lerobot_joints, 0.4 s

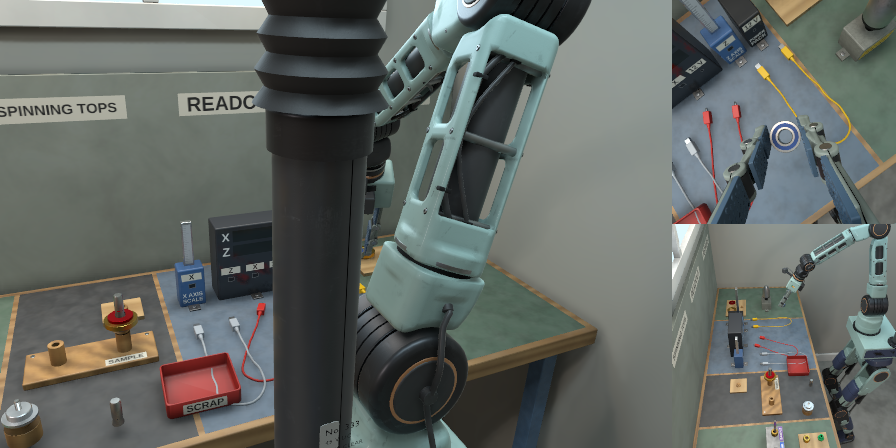R joints 91 18 76 123 143 -33 32, 472 -187 206, 38 -15 -91, -39 -92 -1, 34. Torso joints 404. Base. Camera -341 249 621, 83 -40 -38, -42 -91 3
{"j1.pos": 90.5, "j2.pos": 18.4, "j3.pos": 76.3, "j4.pos": 122.8, "j5.pos": 142.9, "j6.pos": -32.9, "j7.pos": 32.3, "grip.pos": 24, "t1.pos": 403.8, "forward.pos": 0.0, "left.pos": 0.0, "turn_left.pos": 0.0}

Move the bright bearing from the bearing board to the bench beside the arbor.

{"j1.pos": 88.9, "j2.pos": 18.3, "j3.pos": 73.4, "j4.pos": 124.1, "j5.pos": 140.9, "j6.pos": -31.1, "j7.pos": 34.2, "grip.pos": 17, "t1.pos": 403.8, "forward.pos": 0.0, "left.pos": 0.0, "turn_left.pos": 0.0}
